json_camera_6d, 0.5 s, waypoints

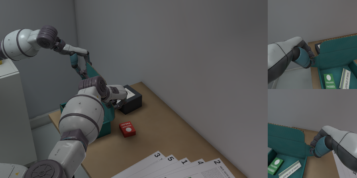R -96 67 1685, -17 53 83, 91 -25 34, 0, tips 21 46 153, 29 64 155, 6 66 154. L -239 -74 1875, 24 92 29, -78 36 -50, 0, tips 21 -47 153, 29 -65 154, 6 -67 154. Base. Camera 1235, 0 -81 -59
{"right": {"position": [-0.096, 0.067, 1.685], "rotation": [-0.389, -0.813, 0.433, 0.905, -0.251, 0.343], "gripper": 0.000, "thumb": [0.021, 0.046, 0.153], "index": [0.029, 0.064, 0.155], "middle": [0.006, 0.066, 0.154]}, "left": {"position": [-0.239, -0.074, 1.875], "rotation": [0.571, 0.106, -0.814, -0.784, 0.365, -0.502], "gripper": 0.000, "thumb": [0.021, -0.047, 0.153], "index": [0.029, -0.065, 0.154], "middle": [0.006, -0.067, 0.154]}, "base": [0.000, 0.000, 0.000]}

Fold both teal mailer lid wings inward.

{"right": {"position": [-0.120, 0.065, 1.686], "rotation": [0.260, -0.752, 0.606, 0.963, 0.250, -0.104], "gripper": 0.000, "thumb": [0.023, 0.059, 0.148], "index": [0.029, 0.054, 0.151], "middle": [0.006, 0.062, 0.152]}, "left": {"position": [-0.250, -0.062, 1.858], "rotation": [0.951, -0.083, -0.296, -0.226, 0.464, -0.856], "gripper": 0.001, "thumb": [0.022, -0.060, 0.148], "index": [0.029, -0.057, 0.151], "middle": [0.007, -0.062, 0.152]}, "base": [0.001, 0.000, 0.000]}
